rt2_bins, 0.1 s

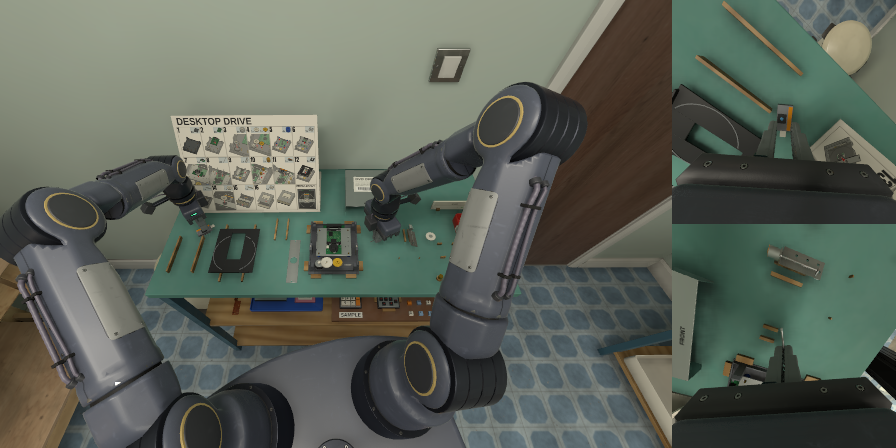R 436 -250 40, 0 0 -100, -98 -18 0, 2. L 621 253 40, 0 1 -100, 94 34 0, 19. Base. Head -15 54. Camera 44 -19 725, 56 -15 -82, -26 -97 0

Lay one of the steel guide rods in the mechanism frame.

0 131 137 131 128 128 147 254 128 128 128 128 128 128 210 128 128 128 128 128
